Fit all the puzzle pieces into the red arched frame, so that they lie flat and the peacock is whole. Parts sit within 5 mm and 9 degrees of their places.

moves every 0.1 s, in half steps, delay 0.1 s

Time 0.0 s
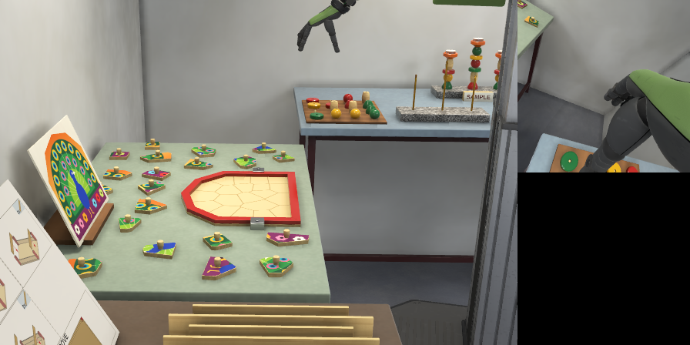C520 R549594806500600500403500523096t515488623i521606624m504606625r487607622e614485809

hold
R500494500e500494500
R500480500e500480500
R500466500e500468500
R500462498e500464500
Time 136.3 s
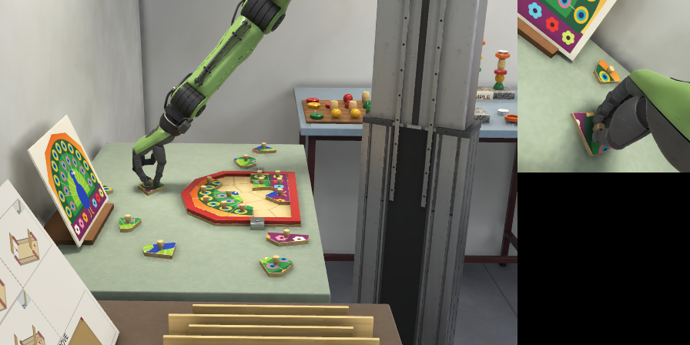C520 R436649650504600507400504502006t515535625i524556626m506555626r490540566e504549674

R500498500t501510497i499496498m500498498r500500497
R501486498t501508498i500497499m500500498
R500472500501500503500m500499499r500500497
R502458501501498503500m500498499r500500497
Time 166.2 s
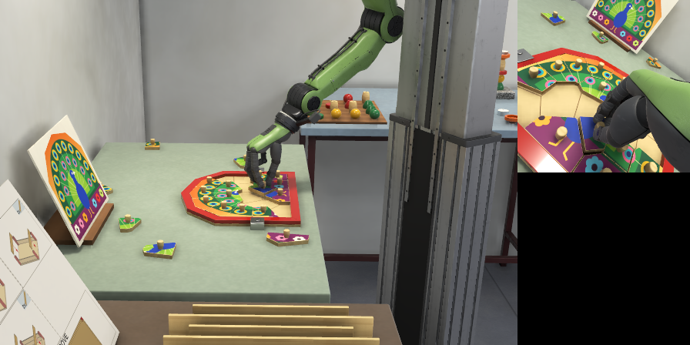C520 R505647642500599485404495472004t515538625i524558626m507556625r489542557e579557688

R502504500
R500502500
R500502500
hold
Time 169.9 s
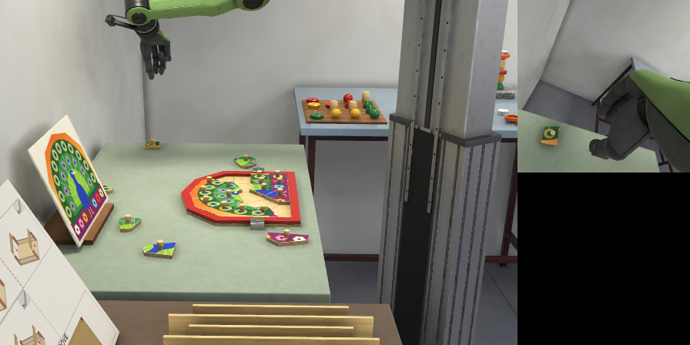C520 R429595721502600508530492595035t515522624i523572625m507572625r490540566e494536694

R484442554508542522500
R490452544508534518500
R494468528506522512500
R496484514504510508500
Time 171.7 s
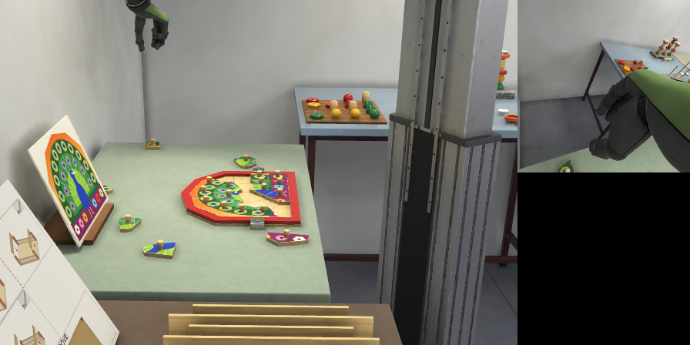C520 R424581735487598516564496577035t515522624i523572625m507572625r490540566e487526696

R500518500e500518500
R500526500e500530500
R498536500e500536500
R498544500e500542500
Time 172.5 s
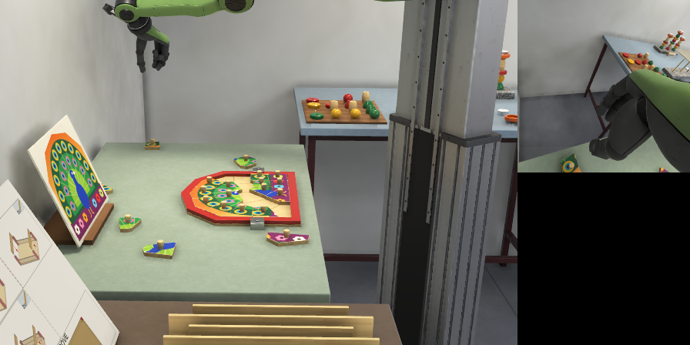C520 R424597735487598516564496577035t515522624i523572625m507572625r490540566e487539696

R500542500e500544500
R500546500e500544500
R498546500e500544500
R498546500e500544500
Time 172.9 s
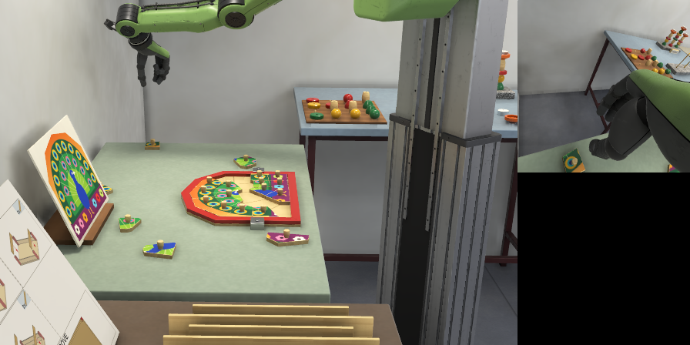C520 R424607735487598516564496577035t515522624i523572625m507572625r490540566e487549696

R500544500e500544500
R500544500e500544500
R500546500e500544500
R498546498e500544500
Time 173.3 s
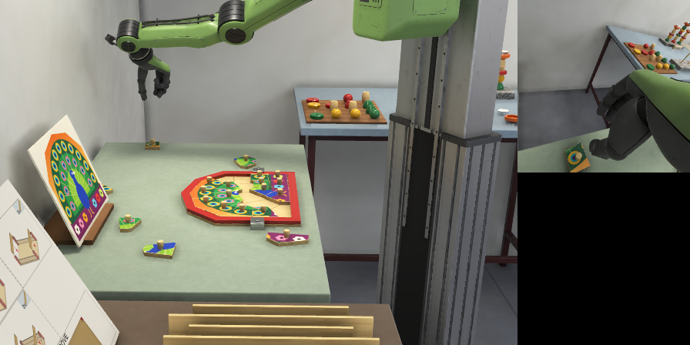C520 R424617735487598516564496577035t515522624i523572625m507572625r490540566e487559696

R500546498e500544500
R500542500e500544500
R500544500e500544500
R498546500e500544500
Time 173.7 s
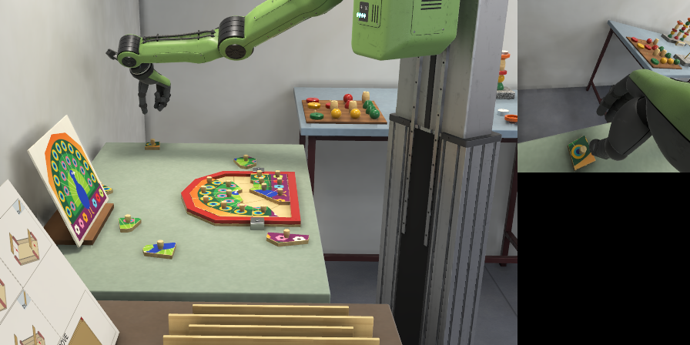C520 R424627735487598516564496577035t515522624i523572625m507572625r490540566e487569696

R498546498e500544498
R500544500e500544500
R500540500e500544502
R500532500e500540502
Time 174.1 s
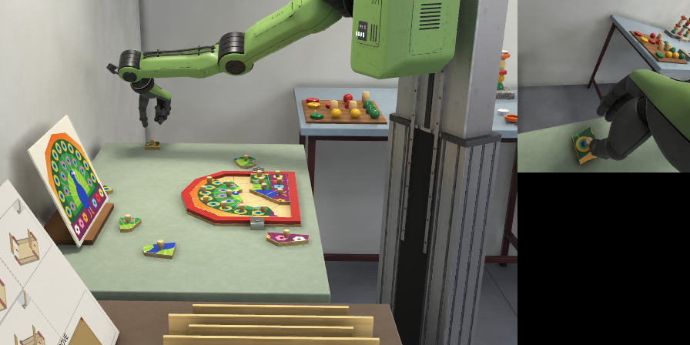C520 R424637735487598516564496577035t515522624i523572625m507572625r490540566e487579696

R500520500e500528502
R500510500
hold
hold
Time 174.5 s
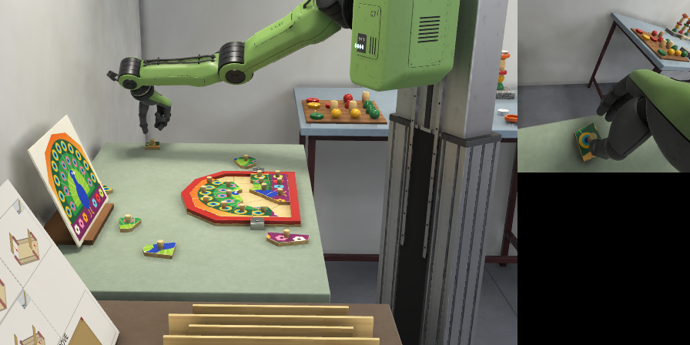C520 R424640735487598516564496577035t515522624i523572625m507572625r490540566e487585696

hold
hold
R500516500t500505500i500495500m500495500
R500528500498498502500e500506494
R500532500i500495500m500494500
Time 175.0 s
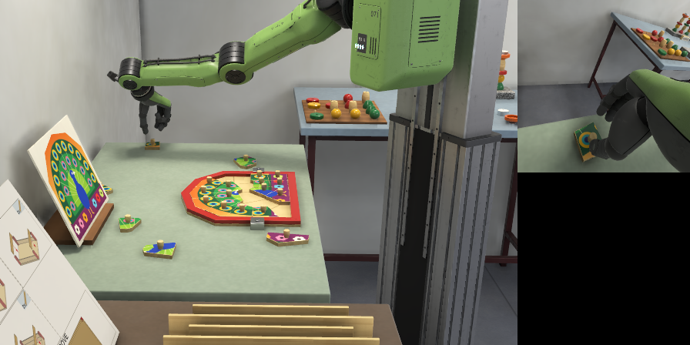C520 R424642735487598516564496577034t515522624i523571625m507571625r490540566e487587696

R500528500498498504500t500504500i500495500m500494500
R502528498i500495500m500494500
R500518500498500502500t500503500i500495500m500494500
R500510500t500504500i500495500m500494500
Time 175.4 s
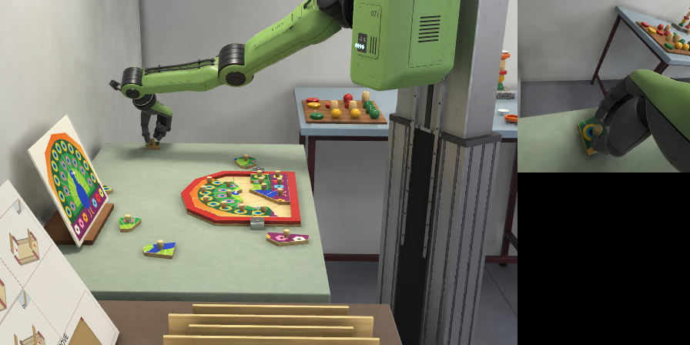C520 R424648735485598515563498578021t515528624i524564626m507563626r490540566e487587694

R500504498t500504500i500495500m500494500
Rt500504500i500494500m500494500
R500500500t500504500i500494500m500494500
Rt500504500i500494499m500495499
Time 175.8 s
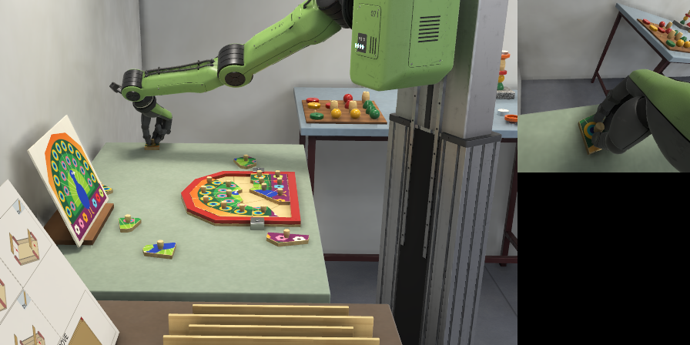C520 R424650735484598514563499578010t515532624i524558626m507555626r490540566e486587694

Rt500501500i500498499m500499499
Rt501505499i499498499m499498499r500500499
R500498500t501508498i499497499m499498499r500500497
R500488500
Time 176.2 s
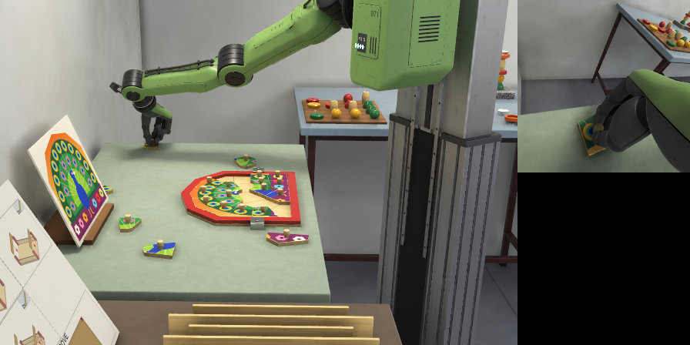C520 R424650735484598514563499578006t515533625i524556626m506552625r490540566e486587694

R500474500502500498500i499494498m500497499r500500497
R500460498502500496500t500504499m500498500r500500497
R502452498504500496500r500500497
R506454498506492494500r500501498
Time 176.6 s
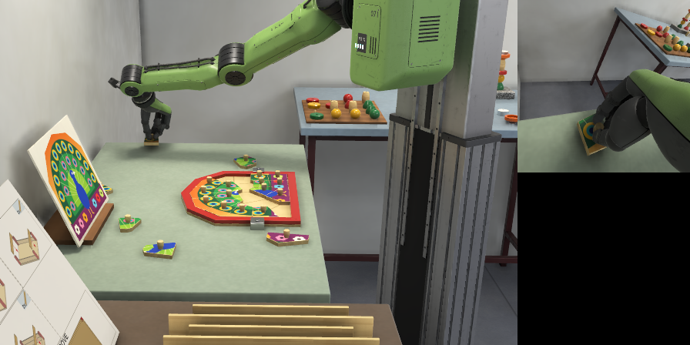C520 R424645735486598515563497578003t515535624i524556626m506551625r490540562e487586695

R512464496510480490500t501506498r500501498
R520480492514464488500i499496499m501500500
R526496488518450484500
R528502490518446484500i499495498
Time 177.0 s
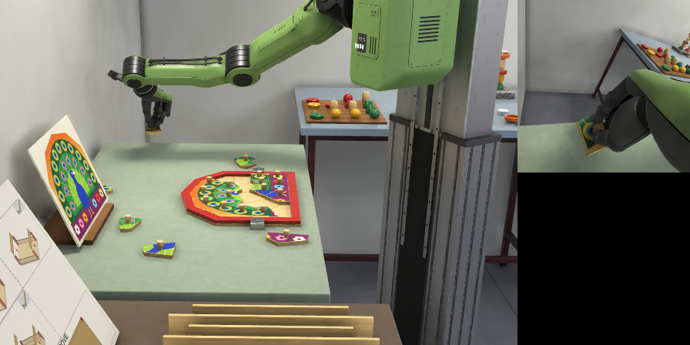C520 R426637734490597521550487586003t515534624i524555626m506550625r490541559e492589701

R526504490516450486500t501507498i499494498m500499499
R518504492510464490500t501508498i498493498m499498499r500501499
R508504496506480494500
R502502498502492496500r500501498
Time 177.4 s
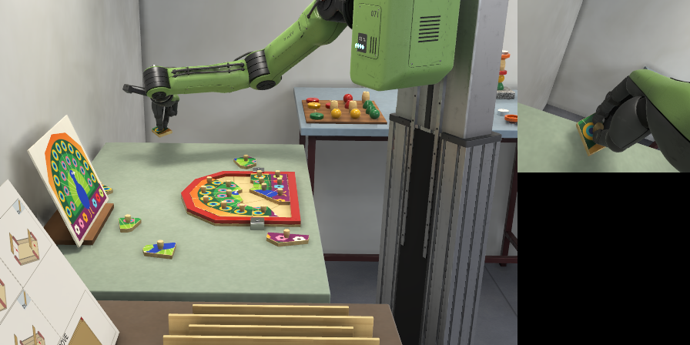C520 R432637733491595528516473595003t515535624i524555626m507551625r490542559e505593711

R500502498500498498500
Rt501506499i499494498m501500500
Rr500499501
Rr500499502
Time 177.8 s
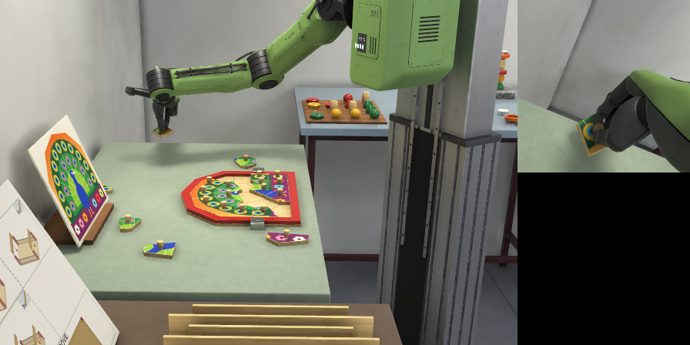C520 R432638732491595529512472595003t514535624i524555626m506550625r490543557e505593711

R500494498t502506498m500499500
R500486500e500486500
R500474500e500474500
R502466500e500466500
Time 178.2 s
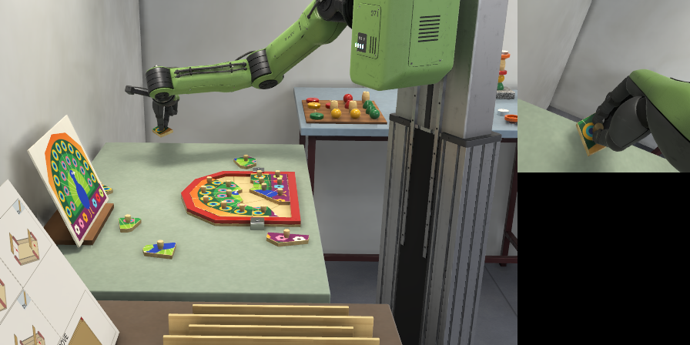C520 R432636732491595529512472595004t515534624i524555626m507551626r490542559e505592711

R502460500e500462500
R500450500e500456502
R500446500e498452502
R500448500e500454502
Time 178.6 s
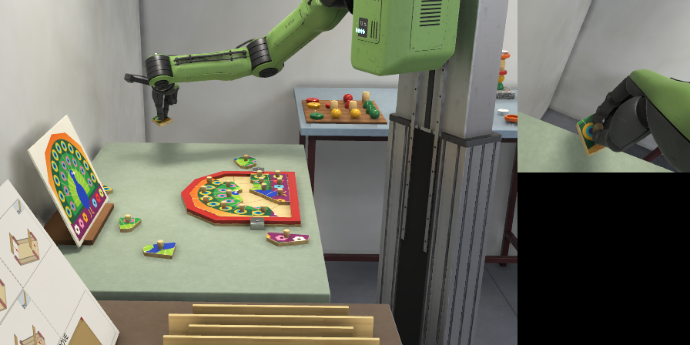C520 R432628732491595529512472595004t515534624i524555626m507550626r490542559e505583711

R502452500e500454502
R502454500e500456500
R502452500e500454500
R500452500e500454500
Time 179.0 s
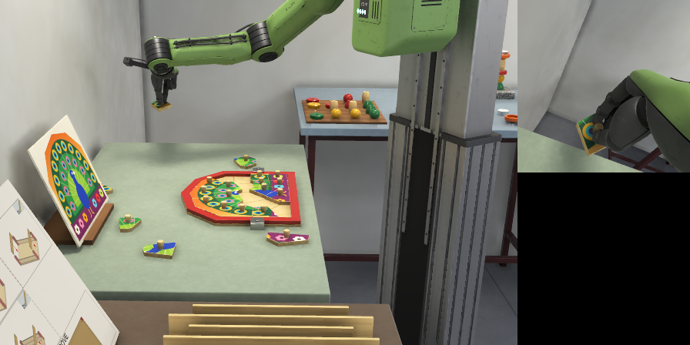C520 R432617732491595529512472595004t515534624i524555626m507550626r490542559e505573712

R500454500e500456500
R502454500e500456500
R502454500e500456500
R502454500e500456500
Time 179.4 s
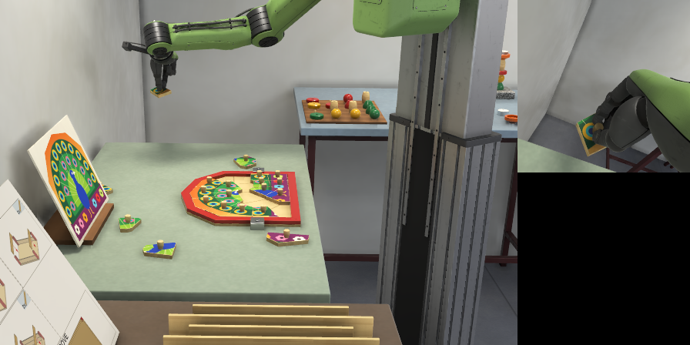C520 R432607732492595529512472595004t515534624i524555626m507550626r490542559e505563712

R500454500e500456500
R500454500e500456500
R502454500e500456500
R502454500e500456500
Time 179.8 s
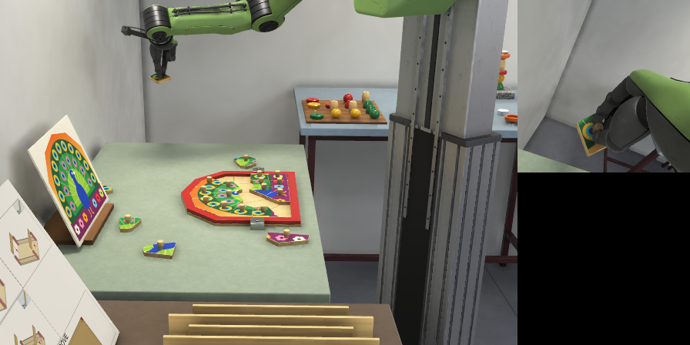C520 R432597732491595529512472595004t515534624i524555626m507550626r490542559e505553712

R502452500e500454500
R500452500e500456500
R500452500e500456500
R500456500e500456500
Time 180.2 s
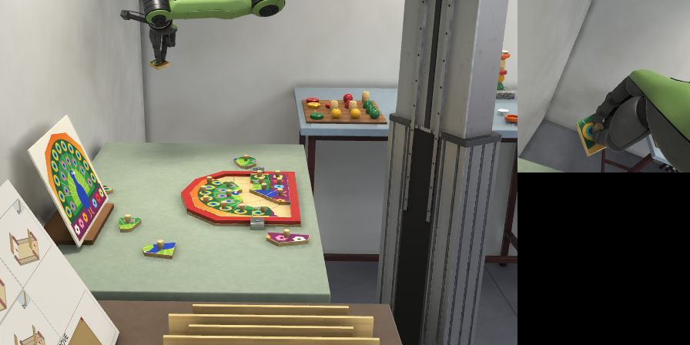C520 R432587732491595529512472595004t515534624i524555626m507550626r490542559e505543712

R502464500e502458500
R502474500e502466498
R502484500e502480500
R500492498
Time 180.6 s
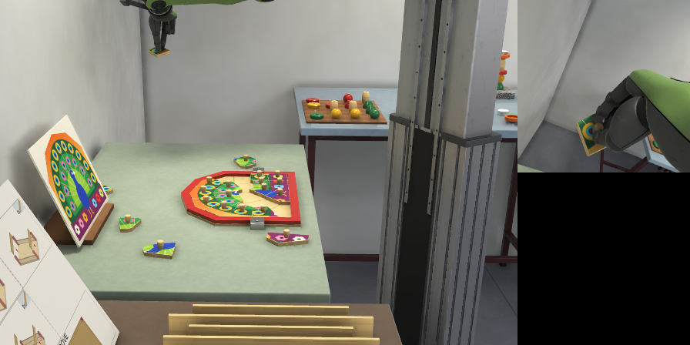C520 R432579732491595529512472595004t515534624i524555626m507550626r490542559e505534711

hold
hold
hold
R500498500
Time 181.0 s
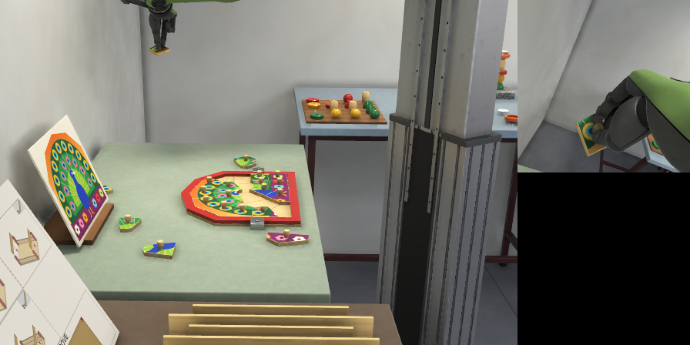C520 R432578732491595529512472595004t515534624i524555626m507550626r490542559e505533711

B500500501
B500500508
B500500521
B500500536
R498498496 B500500549
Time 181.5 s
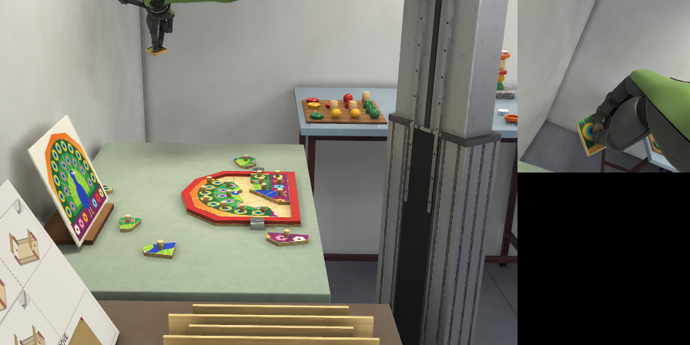C520 R429578729490595528510472596004t515534624i524555626m507550626r490542559e503533709

R498498494 B500500560
B500500568
B500500572
B500500574
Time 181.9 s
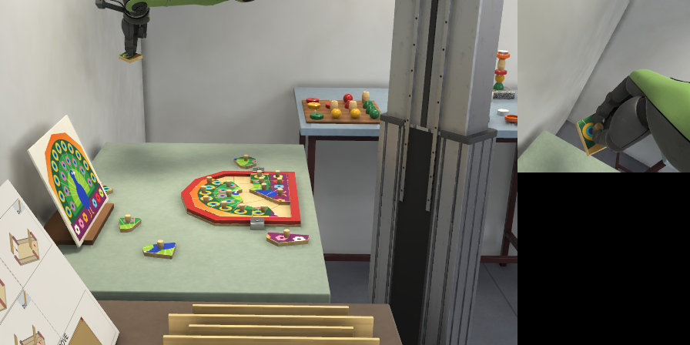C520 R415578700486595526493473596004t515534624i524555626m507550626r490542559e491533694

B500500572
R501498498 B500500566
B500500558
B500500548
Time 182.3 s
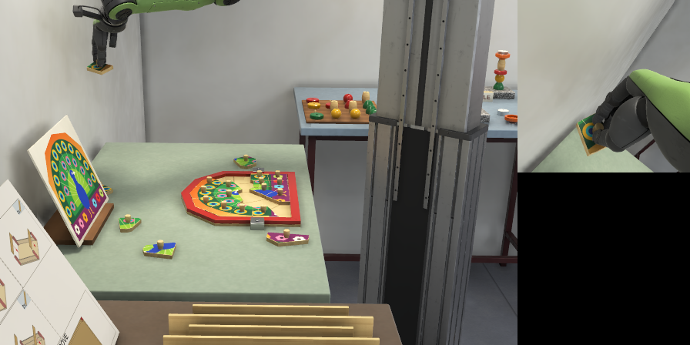C520 R405578661481595523473473592004t515534624i524555626m507550626r490542559e480533672

R501500503 B500500535
B500500520
hold
R499500502
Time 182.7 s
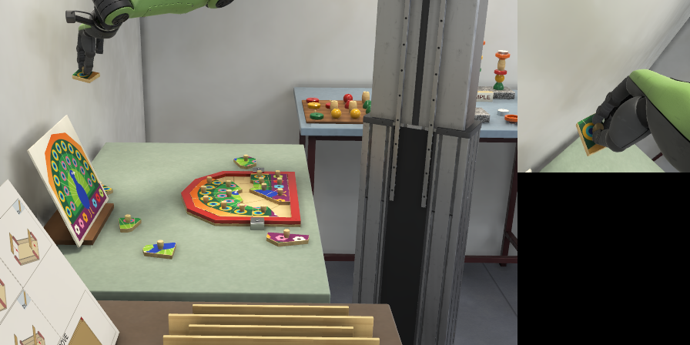C520 R403578641478595521463472589004t515534624i524555626m507550626r490542559e477533660

R499500502
hold
hold
R504504500501496498500
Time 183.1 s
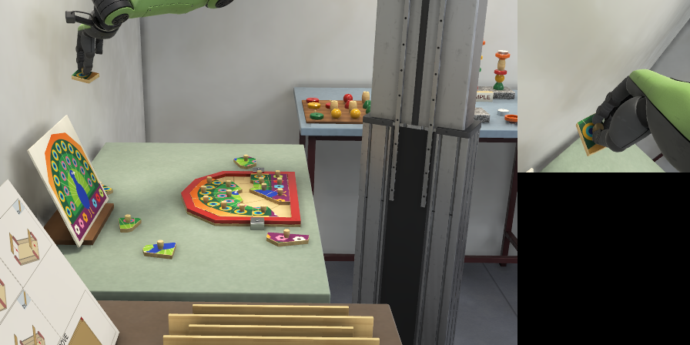C520 R402578642478595521463472589004t515534624i524555626m507550626r490542559e476533660

R509510500504492498500
R515524502506480494500
R520540505508468491500
R528554507511456488500
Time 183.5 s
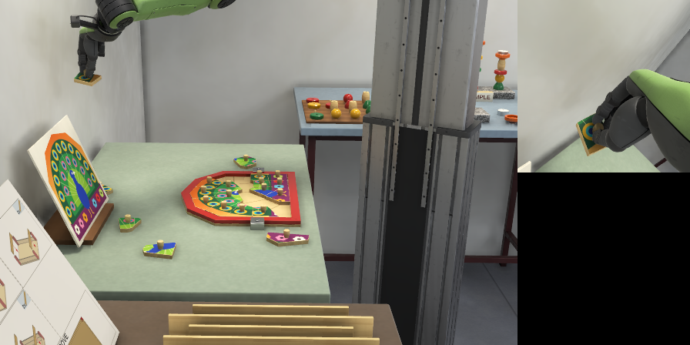C520 R404581642479595521456471585004t515534624i524555626m507550626r490542559e478534663

R535560506512446486500
R543564506512442484500
R549566507511438481500t503507498
R553566507509436480500i498493498
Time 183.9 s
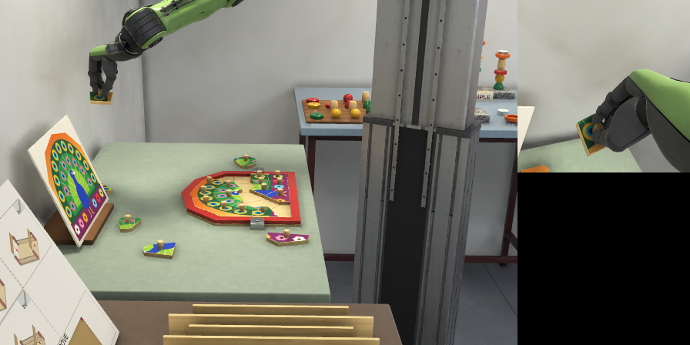C520 R411593644480595522425471559004t515534624i524555626m507550626r490542559e484534675

R557564509507438479500t502508498
R561564510506438478500t502509498i498492497r500500499
R566564513504440477500
R573564514500442475500t501508498r500501499
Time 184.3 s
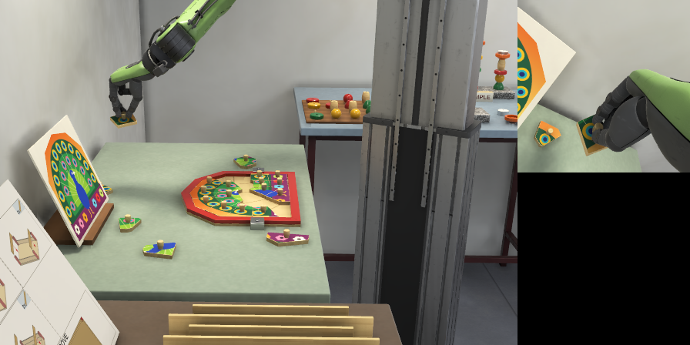C520 R424607646485597520403482516003t516534624i524555626m507550626r490542559e490528688

R580564518497442473500
R587562522493444473500
R595560527488446472500
R605552530485448473500
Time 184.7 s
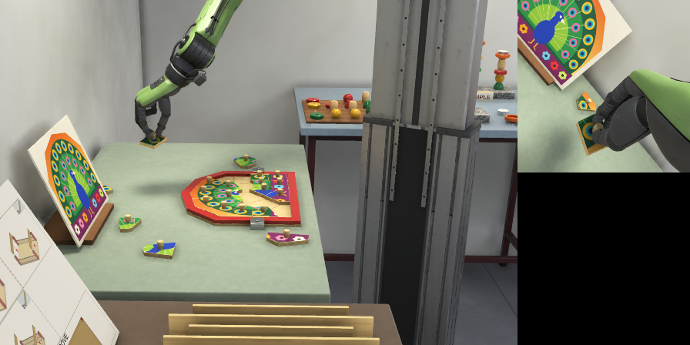C520 R440620649496599515404500473003t515535625i524555626m507550626r490543558e494522697

R612542534482450476500
R616536539476456477500
R619532542472466480500
R614528542472476484500
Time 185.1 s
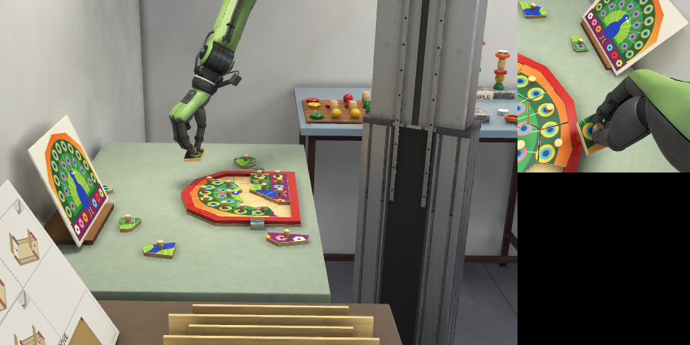C520 R464630656510599503421510439003t515535625i524555626m507550626r490543558e503520704

R604524539474486490500
R581524528480494495500
R556526518487500499500t502507498i498493498
R530528508494502503500t501506498i499494498
